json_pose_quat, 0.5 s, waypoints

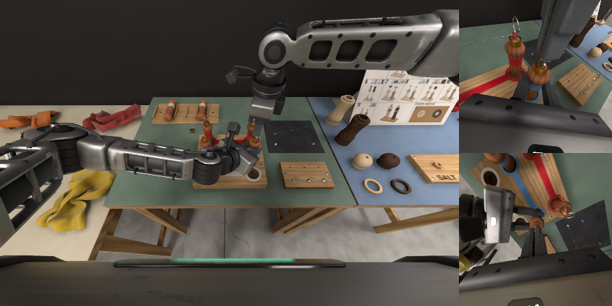R 412 -77 168, -3 2 -100, 96 -28 -4, 1. L 413 -79 89, 63 -62 -47, -70 -71 0, 27. Base. Head 0 55. Camera 112 1 487, 57 0 -82, 0 -100 0
{"right": {"position": [0.412, -0.077, 0.168], "rotation": [0.018, -0.799, -0.602, 0.006], "gripper": 0.001}, "left": {"position": [0.413, -0.079, 0.089], "rotation": [0.195, 0.792, -0.325, 0.478], "gripper": 0.027}, "base": [0.000, 0.000, 0.000], "head": [0.000, 0.959]}

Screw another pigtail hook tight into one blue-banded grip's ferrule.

{"right": {"position": [0.412, -0.077, 0.166], "rotation": [0.021, -0.994, -0.104, 0.000], "gripper": 0.026}, "left": {"position": [0.413, -0.081, 0.089], "rotation": [0.194, 0.793, -0.325, 0.477], "gripper": 0.000}}
